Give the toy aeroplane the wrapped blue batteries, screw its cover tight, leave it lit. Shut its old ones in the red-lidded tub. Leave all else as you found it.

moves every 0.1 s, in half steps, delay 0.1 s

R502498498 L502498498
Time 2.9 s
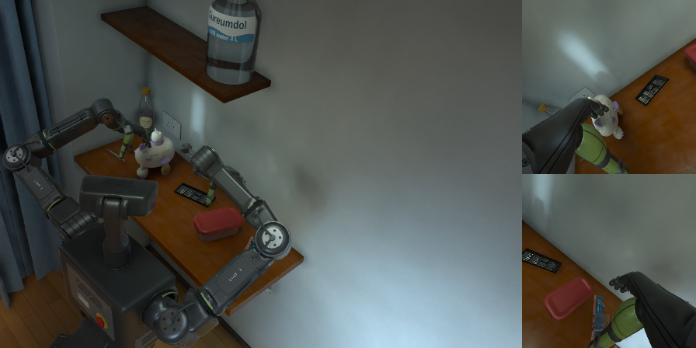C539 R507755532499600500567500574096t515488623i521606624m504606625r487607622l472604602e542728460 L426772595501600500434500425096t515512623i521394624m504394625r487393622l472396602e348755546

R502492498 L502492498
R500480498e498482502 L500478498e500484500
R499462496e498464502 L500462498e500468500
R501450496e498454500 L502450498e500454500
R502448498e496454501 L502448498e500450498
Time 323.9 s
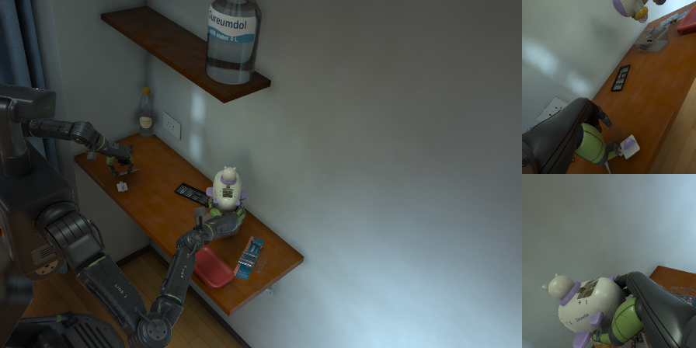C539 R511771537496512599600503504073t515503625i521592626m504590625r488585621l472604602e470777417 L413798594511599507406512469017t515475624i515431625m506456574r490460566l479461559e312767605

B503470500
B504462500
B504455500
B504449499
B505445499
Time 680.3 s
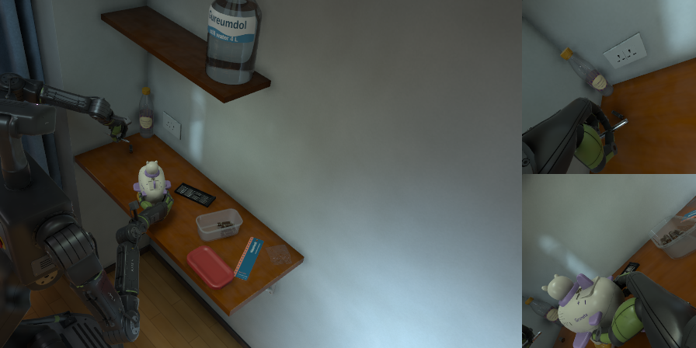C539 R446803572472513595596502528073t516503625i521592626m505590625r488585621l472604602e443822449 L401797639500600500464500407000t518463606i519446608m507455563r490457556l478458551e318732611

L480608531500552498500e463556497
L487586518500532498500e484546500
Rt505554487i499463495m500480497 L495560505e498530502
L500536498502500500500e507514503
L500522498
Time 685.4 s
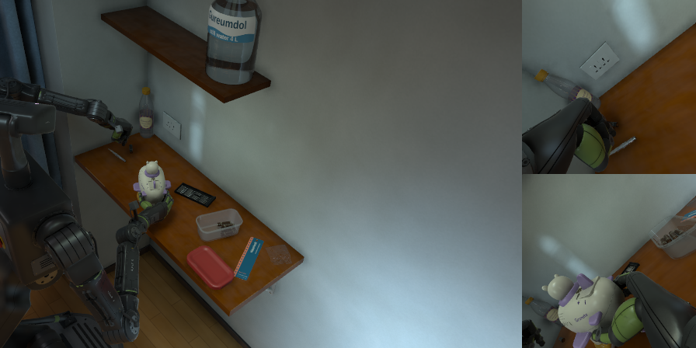C539 R446803572472513595596502528073t516503625i522592626m504590625r488585621l472604602e443821448 L405797639494599508436503423000t521456581i517453624m506456574r490460566l477461560e315736611

L584422439507502509500e589444499
L589432434505502507500
L590444426503502506500
L589454418499502506500
L586462412495502507500e605464470
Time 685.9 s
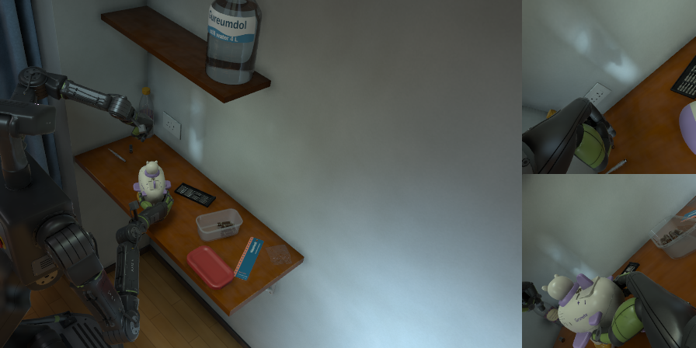C539 R446803572472513595596502528073t516503625i522592626m504590625r488585621l472604602e443822449 L428779622487598514434502425000t521456580i517453624m506456574r490460566l477461560e339723610

L583470407491502507500e600470465
L578478403487502508500e597482461
L576494402483502511500e597494457
L574506402481502511500e598506453
L574518404478504513500e597518449
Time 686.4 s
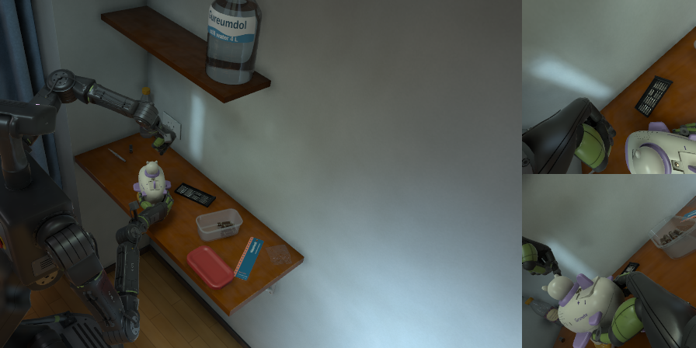C539 R447803572472513595596502528073t516503625i522592626m504590625r488585621l472604602e443822449 L450774596479598504433488426000t521456580i517453624m506456574r490460566l477461560e367717600

L575534408474504518500
L558532431478504513500
L527516468489502506500
hold
hold
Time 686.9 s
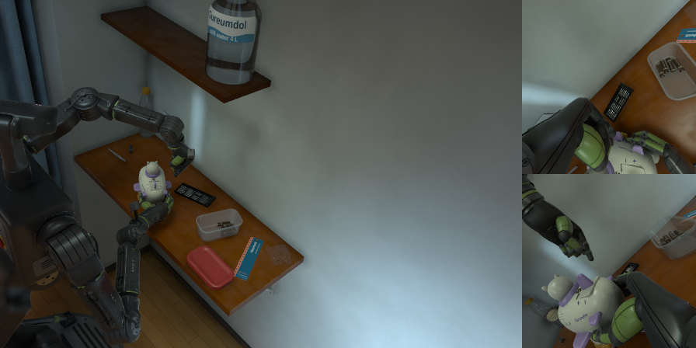C539 R447803572472512595596503528073t516503625i522592626m504590625r488585621l472604602e443822449 L464781579468594489434469431000t521456580i517453624m506456574r490460566l477461560e388723588

hold
hold
hold
L496498503
hold
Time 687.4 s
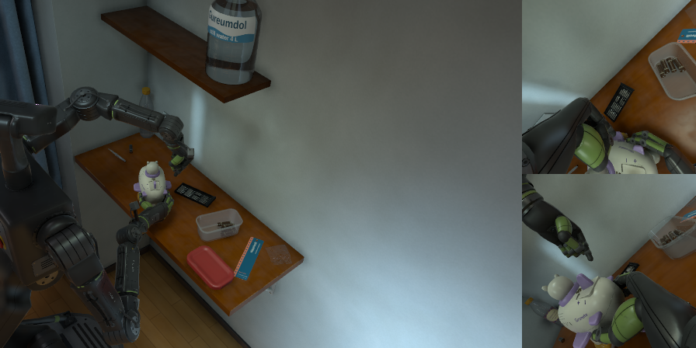C539 R447803572472512595596502528073t516503625i522592626m504590625r488585621l472604602e443822449 L464780579468594489434470431000t521456580i517453624m506456574r490460566l477461560e388723588

hold
hold
hold
L490518500502500500500
L484538500504500501500
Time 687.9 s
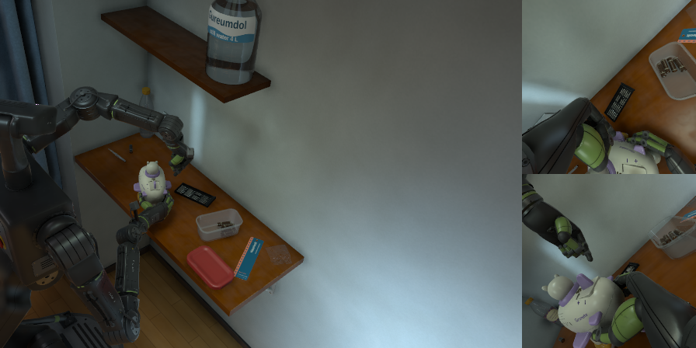C539 R447803572472512595596502528073t516503625i522592626m504590625r488585621l472604602e443822449 L464781579468594489434470431000t521456580i517453624m506456574r490460566l477461560e388723589

L480546501
L482542501502498502500
L484536500e495508507
L484530500502500500500
L484522502
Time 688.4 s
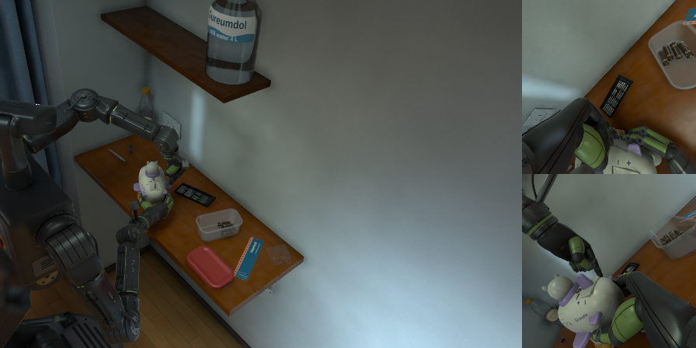C539 R447803572472512595596502528073t516503625i522592626m504590625r488585621l472604602e443822449 L459792580467594491435471430000t521456580i517453624m506456574r490460566l477461560e386727592

L486516504
L489510508
L489506510
L490502512
L490504516
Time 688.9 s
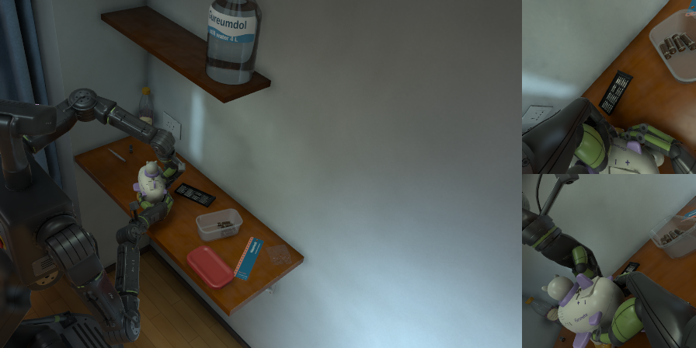C539 R446803572471512595596503529073t516503625i522592626m504590625r488585621l472604602e443822449 L457796581468594491434471430000t521456580i518455624m506456574r490460566l477461560e384728594

L491504518
L489504518
hold
L491504507i499496502
Ri498464495m502481496 Li499496501
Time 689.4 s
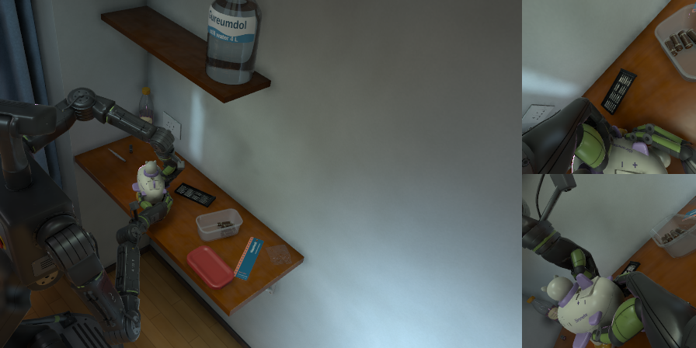C539 R446803572470512595595503530072t516503625i522591626m504589625r488585621l472604602e443822449 L456796584467594491434471430000t521456580i518454624m506456574r490460566l477461560e382729595

L494504501i499495502
L496502501
L499498494
L506490489t500500501
L514474486i499495502
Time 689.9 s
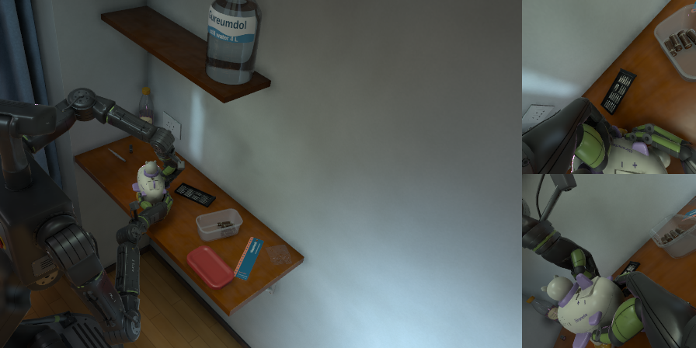C539 R446803572470512595596503529073t516503625i521591626m505589625r488585621l472604602e443821449 L456796584467594491435471430000t521456580i517453624m506456574r490460566l477461560e383729595

L520458487i500498501
L523444492i500501500
L524434498t500500499
L525428502i500502499e516472473
L523434505e514476474
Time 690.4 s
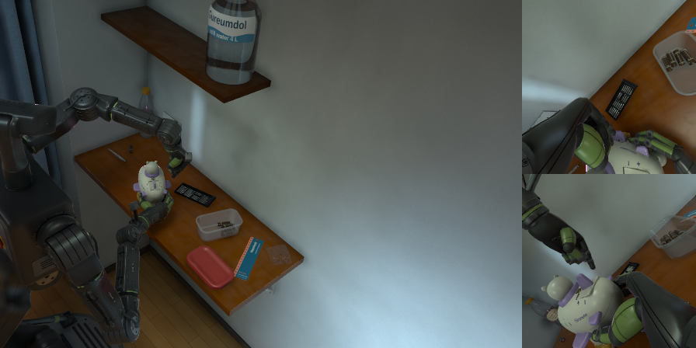C539 R447803572471512595596503528073t516503625i521591626m505589625r488585621l472604602e443822449 L462783582467594492435471430000t521456581i517451625m506456574r490460566l477461560e387725590

L512458502e509486482
Le503496493
hold
L498498500
hold
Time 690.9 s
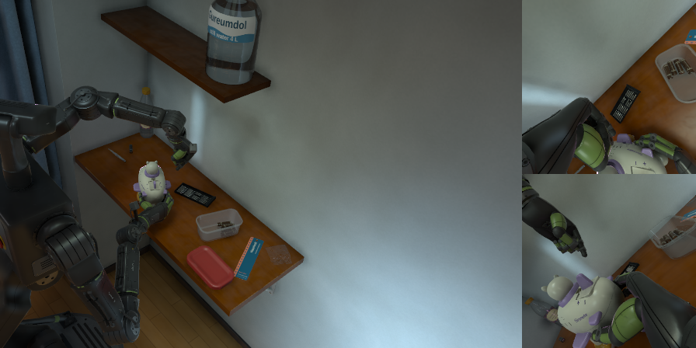C539 R447803572471512595596503528073t516503625i521591626m505589625r488585621l472604602e443822449 L465776583467594492435471430000t521456580i517452624m506456574r490460566l477461560e389721587

hold
Rt502542493i499473498m501485498
Rt501515500i499491500m500495499
Rt500499500i500501500m500501500r500501500l500501499
Rt500497500i500503500m500503500r500504500l500503498
Rt500496499i500505500m500505500r500506500l500506496
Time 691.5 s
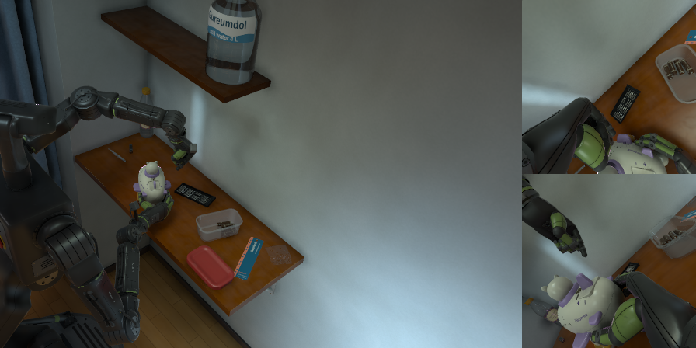C539 R447803572472512595596503528076t516501624i521593626m504591625r488585621l472604602e443822449 L465776583467594492435471430000t521456580i517452624m506456574r490460566l477461560e389721586

Rt500484497i500516497m500517500r500514500l499514489
Rt500477493i500527488m500526493r500522497l498516486
Rt500475491i500529483m500529487r500531490l498513487
Rt501483490i500518487m500517490r500523490l498508492
Rt499492494i500505496m500507495
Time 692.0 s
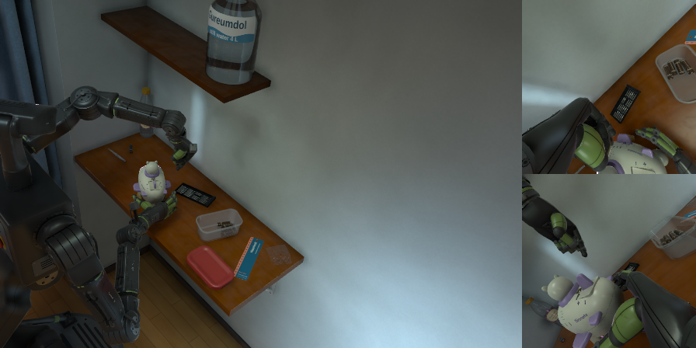C539 R447803572472512595596502528096t516475617i521623613m504620617r488615616l470622587e443822449 L465776583467594492435471430000t521456580i517452624m506456574r490460566l477461560e389721586

Ri500497502r500505497
hold
hold
Rl501499502
R499498496l501497504
R506494473l502496505
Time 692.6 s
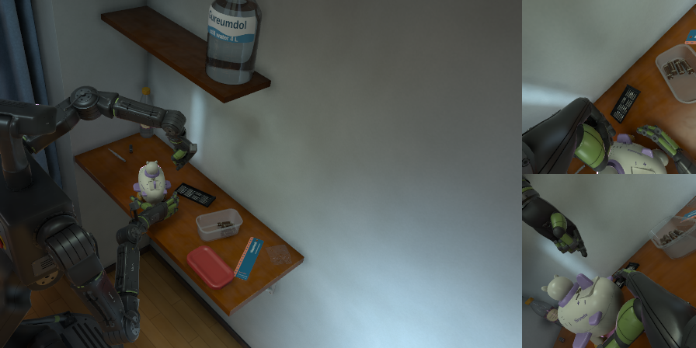C539 R447803572472512595596502528096t515471613i521622613m504623614r488624611l469625584e443822449 L465776583467594492435471430000t521456580i517452624m506456574r490460566l477461560e389721587

R514492447l501496505
R516488435l501497503
R516482435
R515474439e527466437
R514470447
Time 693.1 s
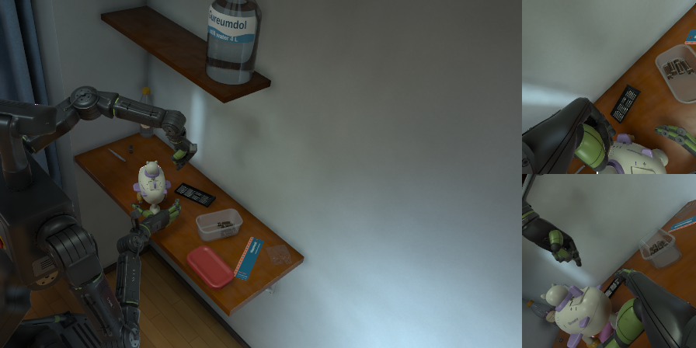C539 R451800559472513595596502528096t515471613i521622613m504623614r488624611l471619590e445818435 L465776582467594492435471430000t521456580i517452624m506456574r490460566l477461560e389721587

R507480469
R500492490
hold
hold
hold
hold
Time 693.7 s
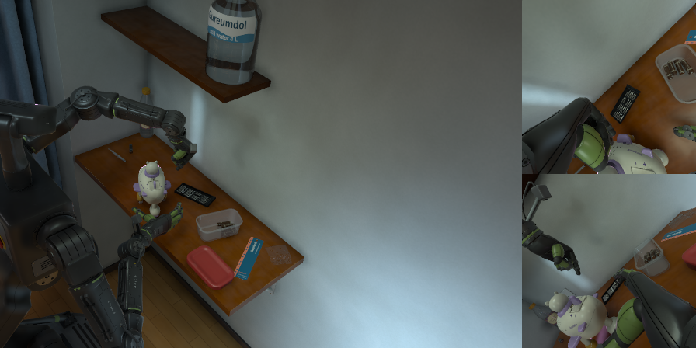C539 R453796552471512595596502529096t515471613i521622613m504623614r488624611l471619590e449813428 L465776583467594492435471430000t521456580i517452624m506456574r490460566l477461560e389721587

R496500501
hold
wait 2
R542484498483512484500t500502501m500499500r500498501l500499501
R586470493467522469500t500511506i499495503m500496502
R605468486458524464500t500504502i500498501m500498501
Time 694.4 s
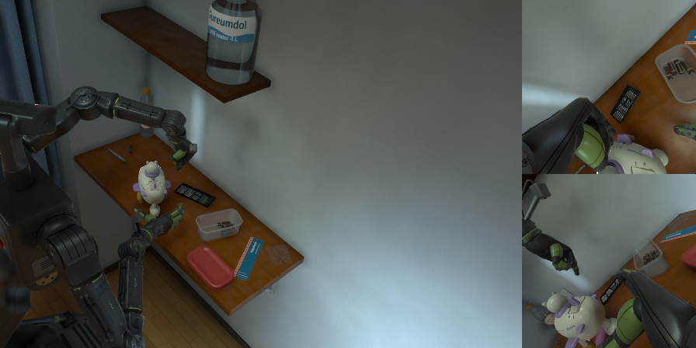C539 R456796552475518595597499525096t515471613i521622613m504623615r488623611l471619590e452811429 L465776582467594492435471430000t521456580i517452624m506456574r490460566l477461560e389721587

R604476480454522464500t500513506i499493503m500495502e584432518
R599484471448518465500t500499499i500501500m499500500e576424511
R595490461443514470500t500507503i500496502m500498501e565420502
R588498450438508475500t500491496i500504499m500503500e553418492
R578504440434502480500
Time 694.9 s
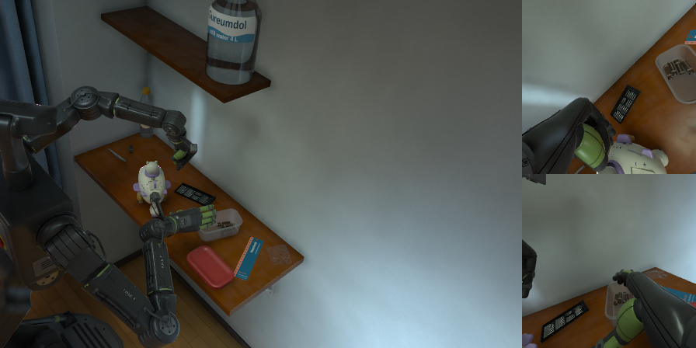C539 R486792545504561579596476513096t515480618i521618616m504619616r488622612l471618591e474792432 L465776582467594492435471430000t521456580i517452624m506456574r490460566l477461560e389721587

R563510434431490486500m500502499
R548512430432480492500t500497498
R529518427437470497500 L496498501
R515526427441462501500
R501534429448454504500
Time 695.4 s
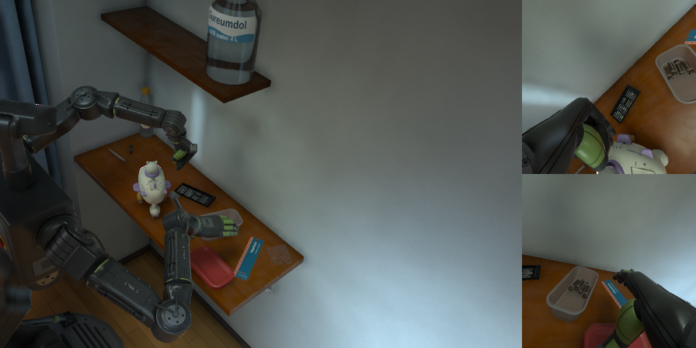C539 R502797525507595531590481539096t515473614i521621615m504621616r488622612l471618591e481772425 L465776583467594492435471430000t521456580i517452624m506456574r490460566l477461560e389721587

R492538436456452505500
R492522463474468504500
R496506488
hold
hold
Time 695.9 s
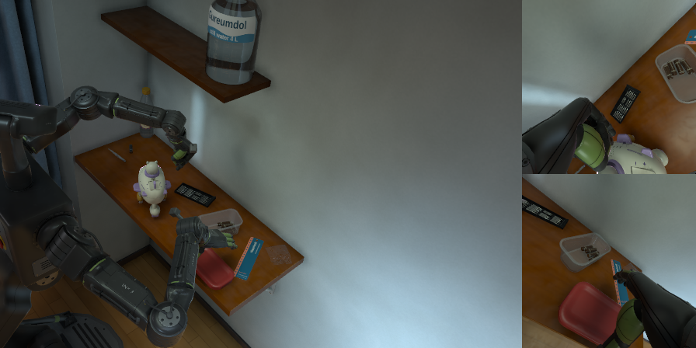C539 R502804511499600500573500568096t515473614i521621615m504621616r488622612l471618591e479765418 L465776582467594492435471430000t521456580i517452624m506456574r490460566l477461560e389721587

hold
hold
R498522498
R500546498
R500548500
R500538500
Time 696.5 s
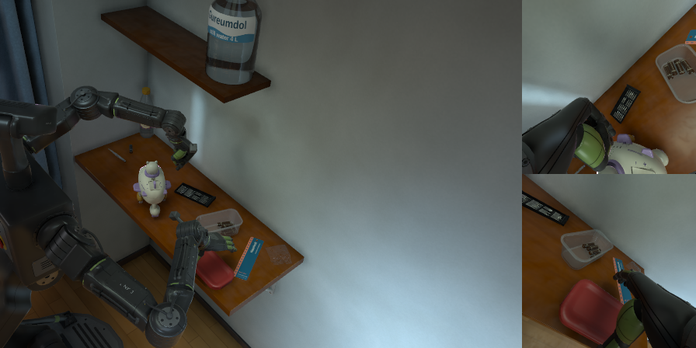C539 R503809510500600500573500568096t515473614i521621615m504621616r488622612l471618591e479766417 L465776583467594492435471430000t521456580i517452624m506456574r490460566l477461560e389721587

R498534500
R498528500
R498514500
hold
hold
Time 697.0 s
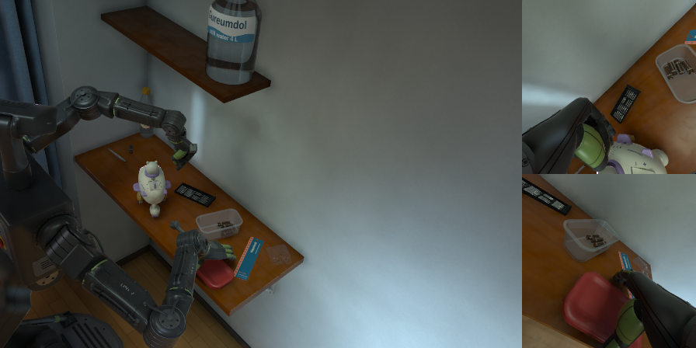C539 R503818510500600500573500568096t515473614i521621615m504621616r488622612l471618591e478768417 L465776583467594492435471430000t521456580i517452624m506456574r490460566l477461560e389721587

Rt500503502i500494504m500496503r500495504l501497503
Rt500505503
Ri500493504m500496503r500495504
Ri500494504m500495504r500494504l500496503
Ri500495503r500494503l500496503
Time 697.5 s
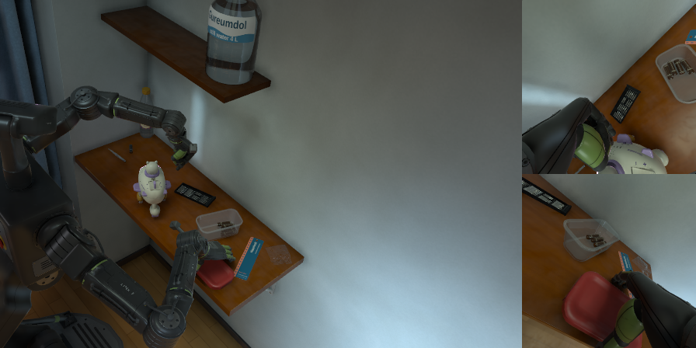C539 R503818510500600500573500568096t515477617i521614619m504617619r488617616l472616594e478768417 L465776583467594492435471430000t521456580i517452624m506456574r490460566l477461560e389721587

Rt500501501i500495503m500495503r500493503l500496504
Rt500503501i500493503m500494503r500494503l500494505
Rt500503502m500494503
R496498501t500504502i500495502m500495503r500496502
Rm500495502r500495501l500494504
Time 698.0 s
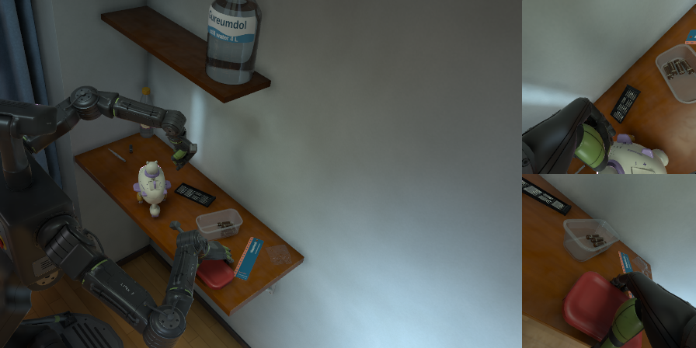C539 R503818510500600500574500568096t515481619i521606624m504609624r488608621l472608600e478768417 L465776583467594492435471430000t521456580i517452624m506456574r490460566l477461560e389721587

Rt500505503m500495501
Ri500498501m500495500r500495500
Rt500504502i500492501m500495500r500495500l500497502
Rt500505502m500495500r500495500l500497502
Rt500501500i500499500m500495500r500495500l500496502
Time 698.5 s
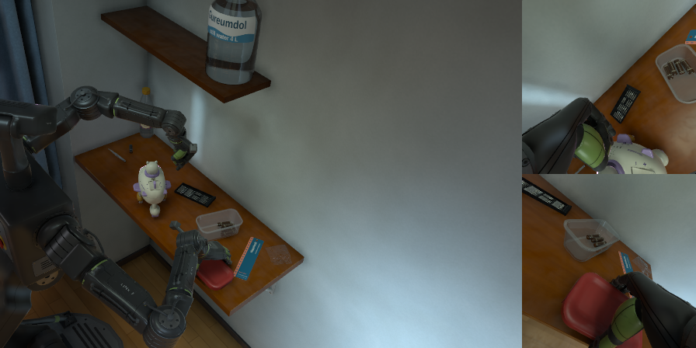C539 R503818510500600500574500568096t515486622i521600625m504601625r488600622l472602604e478768417 L465776583467594492435471430000t521456580i517452624m506456574r490460566l477461560e389721587

Rm500495500r500495500l500496502
Rm500499500r500501500l500495502
Rt500515504i500490501m500497500r500498500
Rt500530505i500482502m500494500r500496501
Rt500541504i500478501m500489500r500494501l499502499
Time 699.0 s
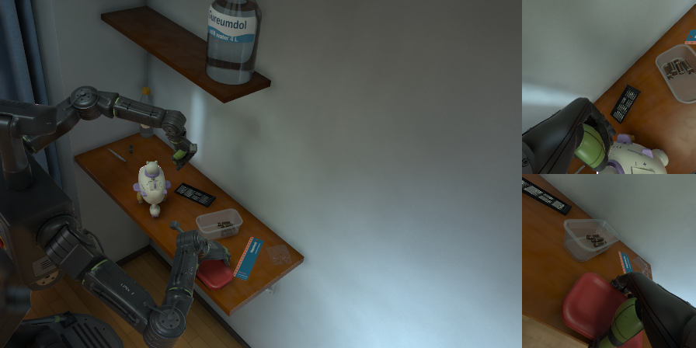C539 R503818510500600500573500568096t515487622i521598625m504598625r488598621l473592608e478768417 L465776583467594492435471430000t521456580i517452624m506456574r490460566l477461560e389721587

Ri500481502r500494501
Rt500542503i500476500m500485499l499499500
hold
Rt500541503
Rm500485500l499502500
R498498500500498500500
hold
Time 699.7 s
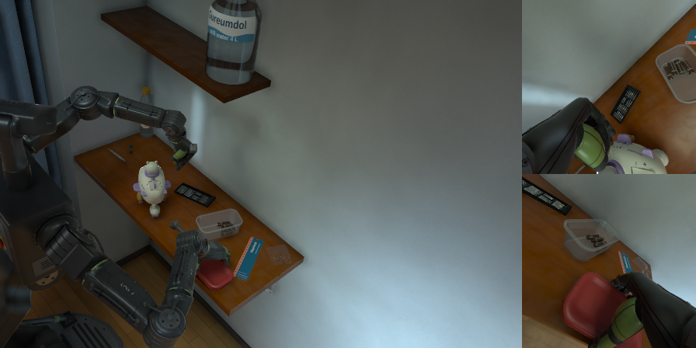C539 R503818510500600500573500568094t515489623i521597625m504598625r487598622l473590609e478768417 L465776583467594492435471430000t521456580i517452624m506456574r490460566l477461560e389721587

hold
R498488500
R498474498t499542504
R498458498l500499500
R498446500
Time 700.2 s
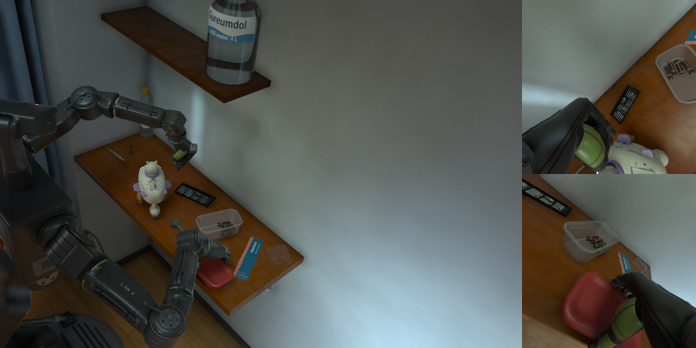C539 R503815510500600500573500568094t515489623i521597625m504598625r487598622l472592608e478768417 L465776583467594492435471430000t521456580i517452624m506456574r490460566l477461560e389721587

R498440500t498542504m501485500
R498446500
R496466501
hold
R498496500
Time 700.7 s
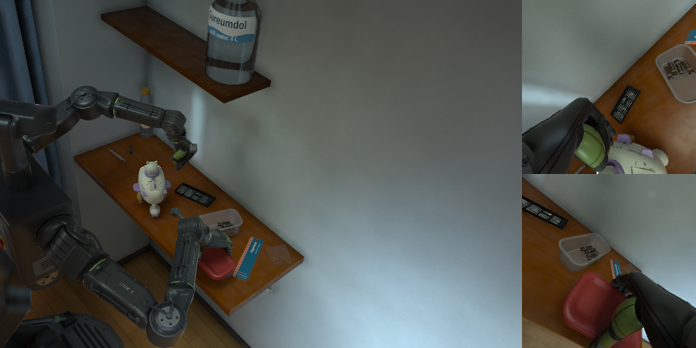C539 R503803510500600500573500568095t514488623i521597625m504598625r487598622l472591608e479765418 L465776583467594492435471430000t521456580i517452624m506456574r490460566l477461560e389721587

hold
R501492504498496500500
R511470531492476503500
R521448561487454508500
R518446582487438508500e540512607
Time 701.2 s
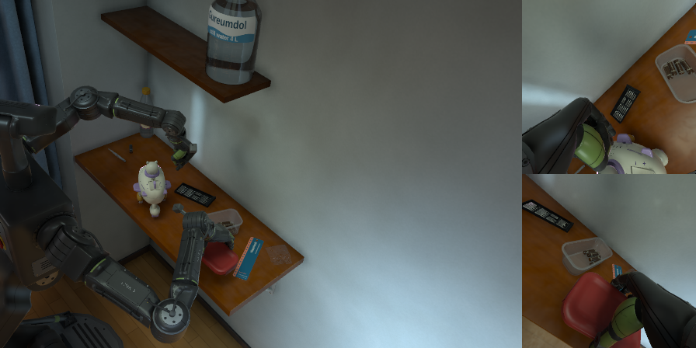C539 R505799514497600496564504577095t514488623i521597625m504598625r488598622l472591608e481766421 L465776582467594492435471430000t521456580i517452624m506456574r490460566l477461560e389721587

R511456587491432505500t500541504
R503464589496430503500
R497470587500430500500
R493474588505430495500
R489480591509430495500
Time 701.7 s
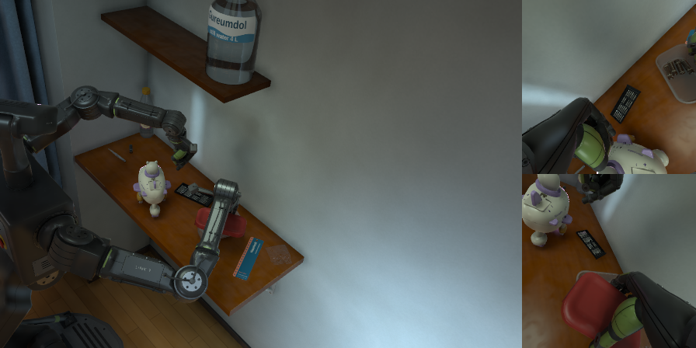C539 R507789538498599489506511599095t514488623i521597625m504598625r488598622l472591608e489767451 L465776583467594492435471430000t521456580i517452624m506456574r490460566l477461560e389721587

R483492591513432492500
R483502586515438490500
R488504552511462492500
hold
hold
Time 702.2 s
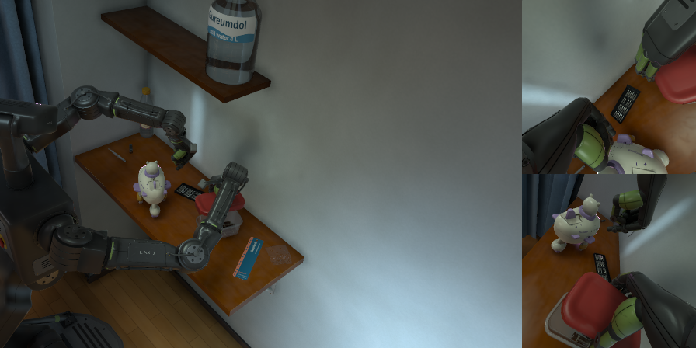C539 R504789558507600500458503591095t514488623i521597625m504598625r488598622l472591608e487766474 L465776583467594492435471430000t521456580i517452624m506456574r490460566l477461560e389721587

hold
hold
hold
R492520489495500493500t501541504i499476501r501494501
R491544479490500485500
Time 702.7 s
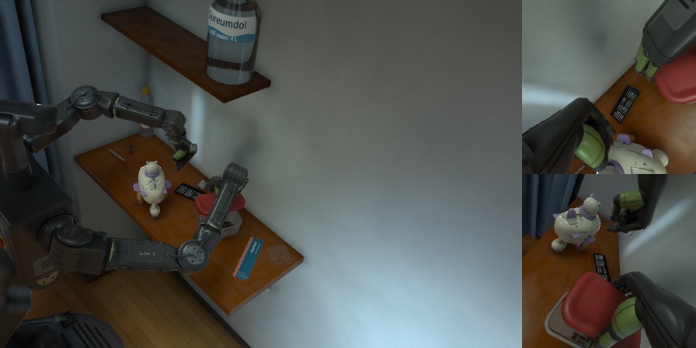C539 R505789558508600500459503591095t514488623i521597625m504598625r488598622l472591608e487767474 L465776583467594492435471430000t521456580i517452624m506456574r490460566l477461560e389721587

R493556479490502485500
R494554487493502491500
R495542495
R496526499
R498516500
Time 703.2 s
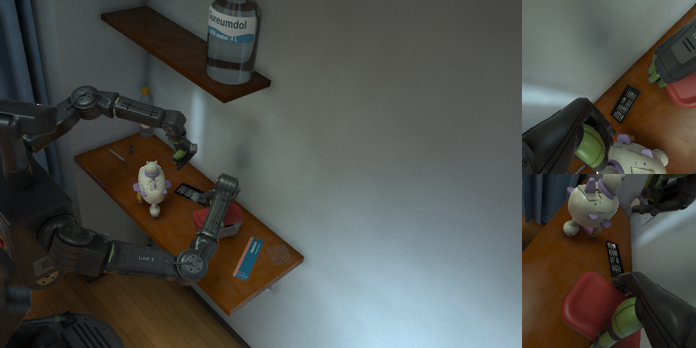C539 R504803554516598493460513591095t515488623i521598625m504598625r488599622l472591608e487772469 L465776583467594492435471430000t521456580i517452624m506456574r490460566l477461560e389721587

R498510498
R501502496
R505502493
R509502495
R510500497t500539504i499475501r500495500
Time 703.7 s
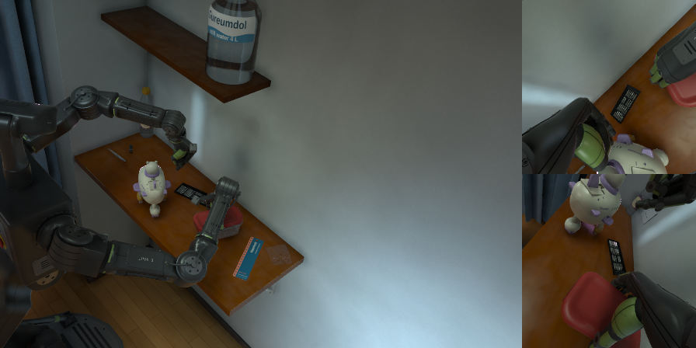C539 R505805553516598493460513591095t515488623i521598625m504598625r488599622l472591608e487773468 L465776583467594492435471430000t521456580i517452624m506456574r490460566l477461560e389721587

R506502499505500503500
R500504500507500509500
R498504498508500511500
R500506498507500509500t499539504r501494501
R498504498
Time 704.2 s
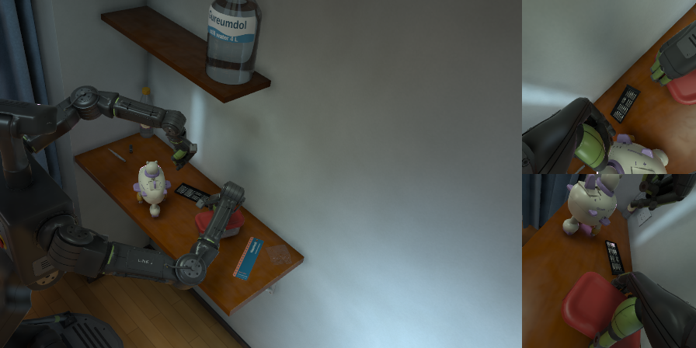C539 R506806553510599498459506591095t515488623i520598625m504598625r488599622l472591608e486775467 L465776582467594492435471430000t521456580i517452624m506456574r490460566l477461560e389721587

hold
hold
hold
hold
hold
